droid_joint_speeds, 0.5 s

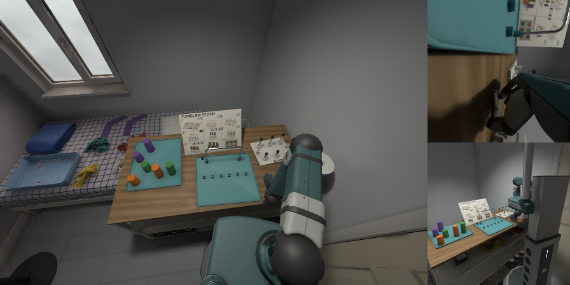R joints 12 82 116 -74 -60, 492 -113 7, 38 -61 -69, 85 53 0, 13, tips 18 27 107, 18 66 108, 6 44 74. Torso joints 815. Base. Camera 13 188 959, 60 12 -79, 20 -98 0

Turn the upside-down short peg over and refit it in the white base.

[0.00, 0.04, -0.05, 0.00, 0.00, 0.87, 0.000, 0.000, 0.000, 0.000, 0.000, 0.000, 0.000, 0.000, 0.000, 0.000, 0.000, 0.000, 0.000]
